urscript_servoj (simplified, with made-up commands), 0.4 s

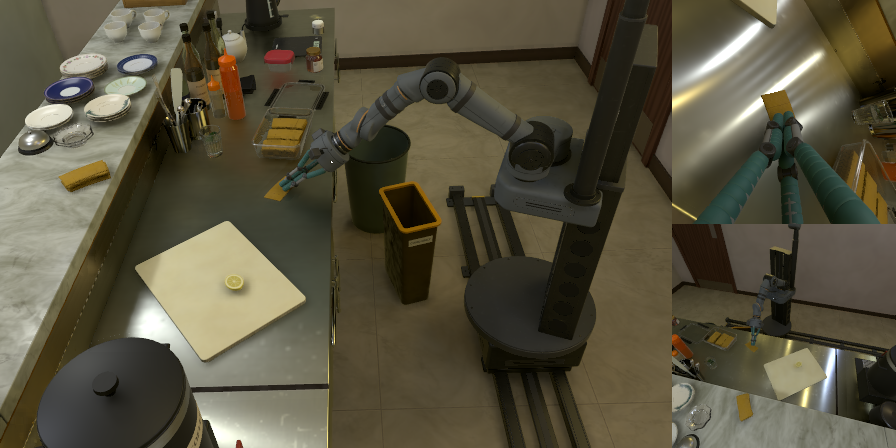R joints -81 75 49 87 109 21 -44, 717 312 800, 71 37 -60, 53 28 80, 2. Torso joints 580. Base. Camera 23 1463 1807, 32 -68 -66, -92 -38 -5
servoj([-1.4206, 1.3062, 0.8540, 1.5233, 1.9019, 0.3630, -0.7614])
rq_move(251)
set_torso([0.580])
set_base([0.000, 0.000, 0.0000])

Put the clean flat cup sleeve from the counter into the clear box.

servoj([-1.4496, 1.3241, 0.8460, 1.5483, 1.9176, 0.3381, -0.7553])
rq_move(255)
set_base([0.000, 0.000, -0.0001])
